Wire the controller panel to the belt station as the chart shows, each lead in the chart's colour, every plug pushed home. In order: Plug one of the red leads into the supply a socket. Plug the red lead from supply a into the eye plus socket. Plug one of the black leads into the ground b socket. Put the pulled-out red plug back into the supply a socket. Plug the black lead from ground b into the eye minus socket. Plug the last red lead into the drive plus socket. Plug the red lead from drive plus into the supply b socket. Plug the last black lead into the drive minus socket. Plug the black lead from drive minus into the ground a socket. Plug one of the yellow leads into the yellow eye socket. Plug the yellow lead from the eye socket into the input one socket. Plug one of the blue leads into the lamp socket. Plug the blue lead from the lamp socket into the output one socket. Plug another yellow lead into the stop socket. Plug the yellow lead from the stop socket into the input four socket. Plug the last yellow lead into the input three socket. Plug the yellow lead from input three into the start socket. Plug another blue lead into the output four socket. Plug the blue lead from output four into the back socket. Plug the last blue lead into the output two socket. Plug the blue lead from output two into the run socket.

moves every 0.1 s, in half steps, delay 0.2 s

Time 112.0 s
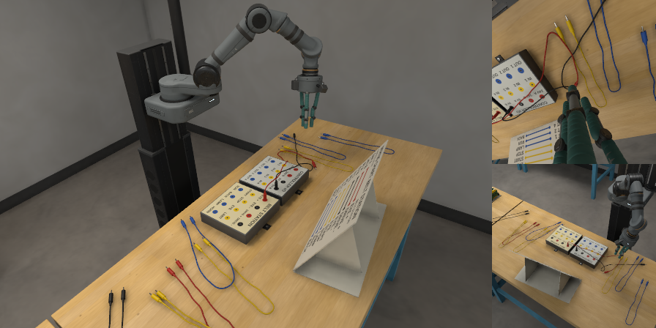C534 R556667566495597477530523593024e510563582

R510568495492466502500
R511566498492466502500
R509562497492468502500
R507546497493476503500
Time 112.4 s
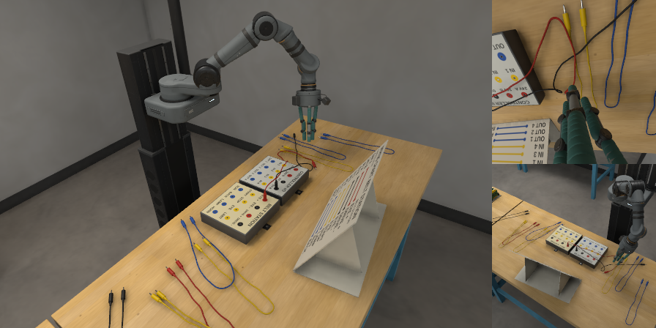C534 R558684564502595469501531595024e517573584

R504530501494486501500
R503514502498492499500
hold
hold
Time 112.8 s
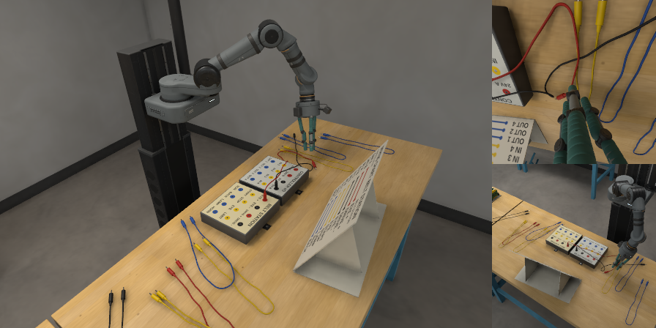C534 R560693564505594465486535593024e520578586

hold
R498486499
R496470502
R492448505
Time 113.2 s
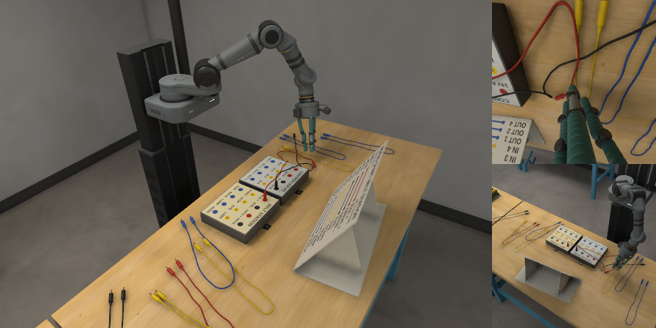C534 R560693564506594466485535592024e519577586

R491428506
R490414508
R490414508
R492444505499502502500
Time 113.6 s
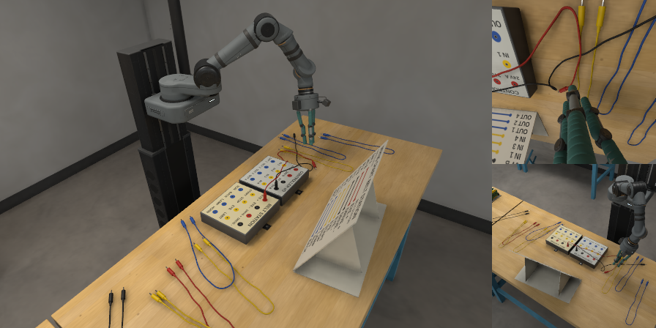C534 R559683565506594466485535593024e515569586

hold
R501500498
hold
hold
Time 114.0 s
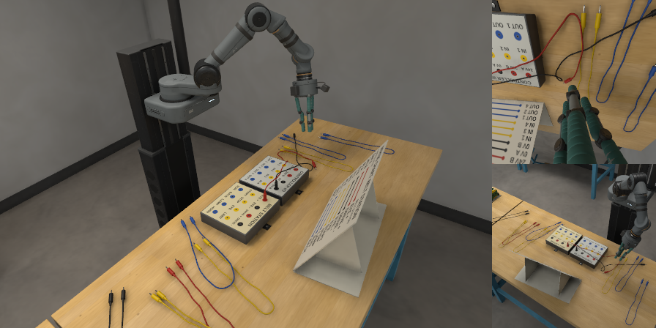C534 R557670566506594466485535593024e509562586

hold
B500503500
B500511500
B499523500
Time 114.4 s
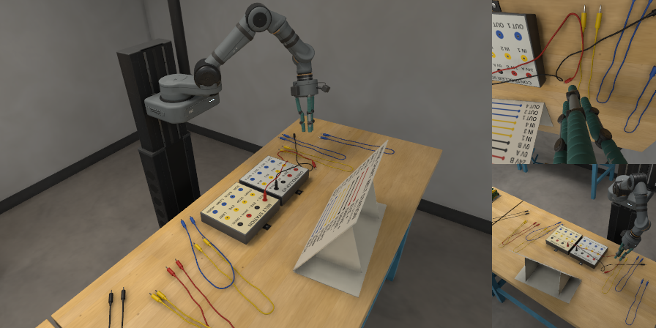C534 R557670566506594466485535592024e509562587

B499536500
B500546500
B500554500
B499559500
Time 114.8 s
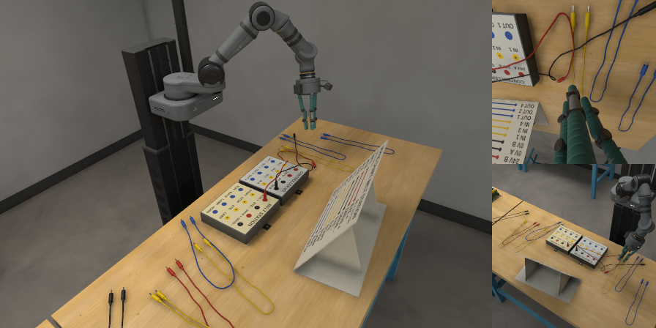C534 R562670573506594466485535593024e514562594

B499562500
B499564500
B499563501
B500559501
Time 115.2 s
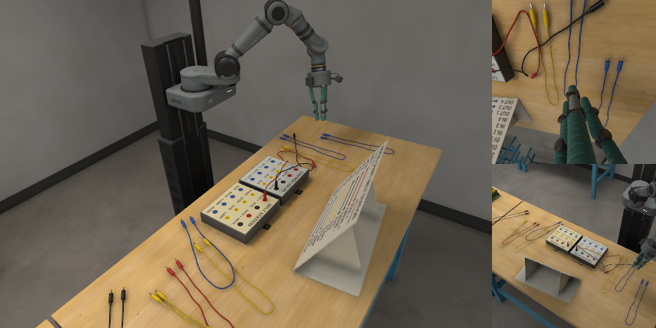C534 R577670594506594466485535593024e530562614

B499552500
B499544500
B500534500
B500523500
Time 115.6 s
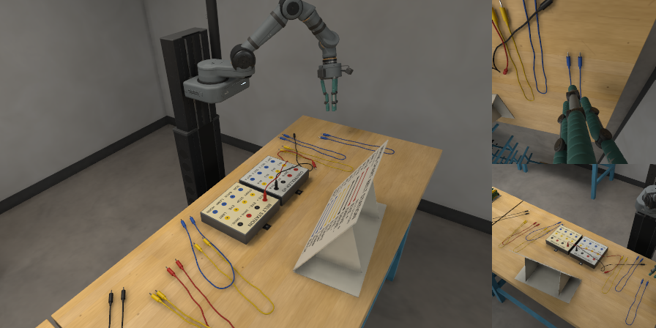C534 R595671617505594465485535592024e548562639

B500511500
hold
hold
hold
